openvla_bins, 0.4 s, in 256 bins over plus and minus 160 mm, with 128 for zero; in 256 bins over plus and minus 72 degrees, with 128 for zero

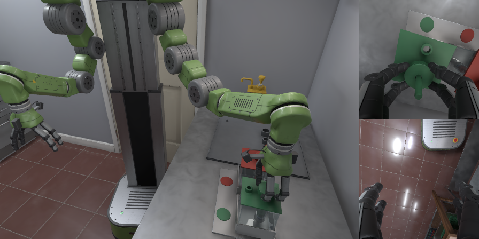R -525 94 789, 1 85 52, 100 2 -5, 126, tips 18 -74 147, 18 74 147, -18 74 147, -18 -74 147. L 253 200 611, 2 86 51, 4 -51 86, 31, tips 19 22 146, 18 -25 146, -18 -24 146, -18 23 146. Base. Camera 1454, -1 -86 -52

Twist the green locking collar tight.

128 128 128 128 128 128 255 128 128 128 128 128 128 128 128 128 128 128 128 128 128 129 129 203 174 34 128 128 128 128 128 128 128 128 128 128 128 128 128 128 128
